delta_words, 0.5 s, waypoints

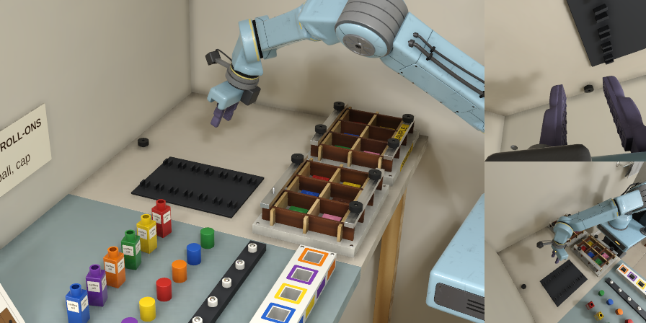R -27 734 1547, -32 94 16, -56 -5 -83, 34. Camera 855, 0 48 88, 100 -1 0

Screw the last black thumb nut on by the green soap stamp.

R left 137 down 18 away 79 tipaway 12 ccw 7 tipleft 16
